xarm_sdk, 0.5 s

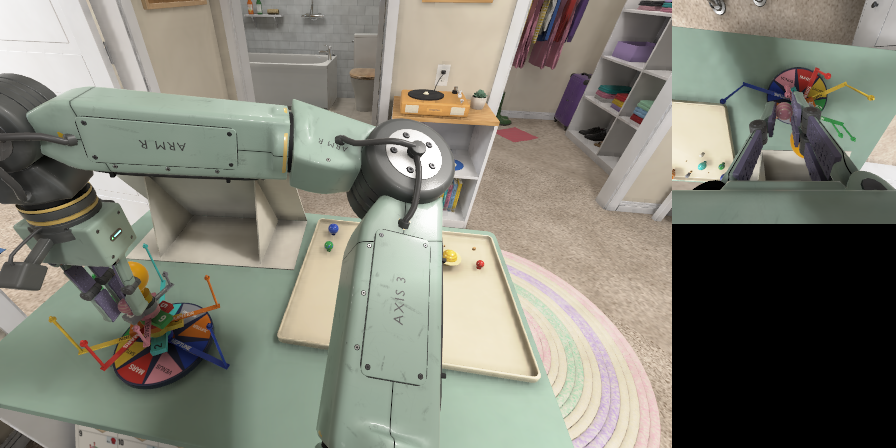R 533 259 192, 0 -1 -100, 15 99 -1, 18. Base. Camera 242 -6 532, 79 -6 -61, -7 -100 0
arm.set_servo_cartesian([533.0, 259.4, 192.5, -179.7, 0.3, 171.1])
arm.set_gripper_position(131)
base.move(0.0, 0.0, 0.0)

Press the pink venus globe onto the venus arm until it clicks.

arm.set_servo_cartesian([532.0, 264.2, 189.7, -180.0, 0.3, 171.1])
arm.set_gripper_position(66)
base.move(0.1, 0.1, 0.0)
